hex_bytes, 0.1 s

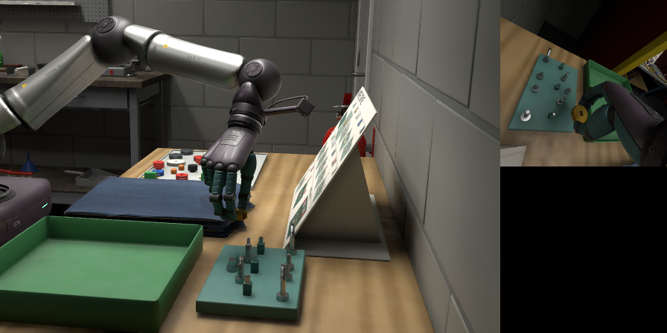R -20 312 976, 1 100 0, -47 0 -88, 30, tips 15 24 124, 23 70 125, 6 69 125, -10 43 56, -22 42 51. Base. Camera 412, 0 24 97, 100 -2 0

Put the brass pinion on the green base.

8868A983E7FB801929D71800800800800800800800800800800800800800800800800800800
